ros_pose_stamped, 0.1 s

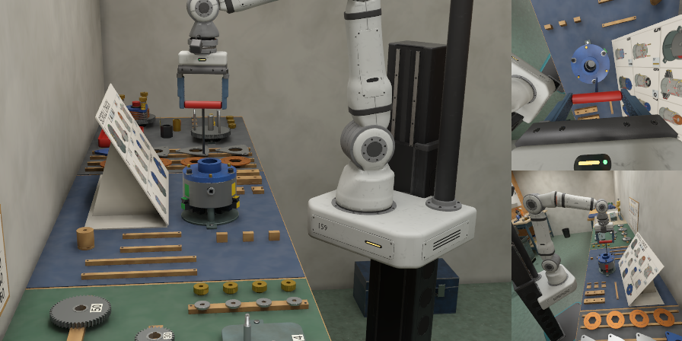R 392 -240 269, 1 0 -100, 70 -72 1, 89. Base. Camera 1477 1013 611, -68 -67 -29, -71 71 1
pose: {position: {x: 0.3918, y: -0.2401, z: 0.2688}, orientation: {x: 0.927, y: 0.376, z: 0.007, w: 0.001}}
gripper: {position: 0.0890}
base: {forward: 0.0000, left: 0.0000, turn_left: 0.000}

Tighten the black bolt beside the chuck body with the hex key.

pose: {position: {x: 0.3782, y: -0.2404, z: 0.2585}, orientation: {x: 0.920, y: 0.392, z: 0.004, w: 0.002}}
gripper: {position: 0.0790}
base: {forward: -0.0001, left: 0.0000, turn_left: 0.000}
